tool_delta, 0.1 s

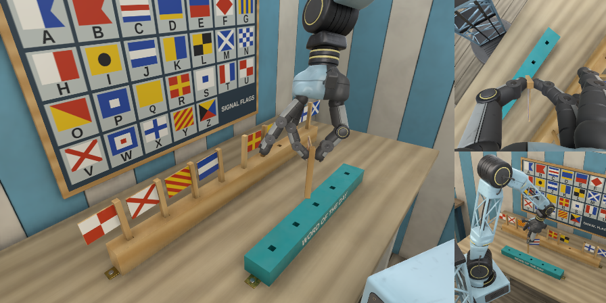R 170 281 539, -13 93 -33, -98 -7 18, 6, tips 0 -17 175, 30 99 175, 0 13 177, -30 104 173. Base. Camera 476, -2 46 89, 100 4 0

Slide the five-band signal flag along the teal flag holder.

R542530519490498528494t500512495i500500500m500480491r500500500 B500500500
